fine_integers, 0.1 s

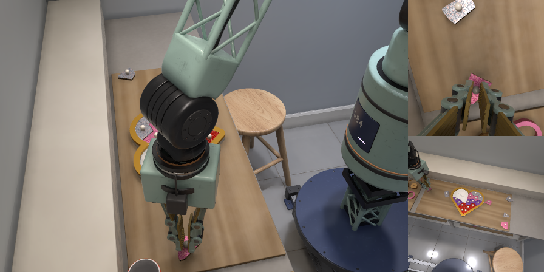R 717 317 73, 1 0 -100, -94 35 -1, 12. Base. Camera 772 752 783, -15 -70 -70, -98 22 -1
71689,31668,7286,-17882,25744,-55,1169,0,0,0

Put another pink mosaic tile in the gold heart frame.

71744,29607,9186,-19988,24219,55,0,-3,19,0
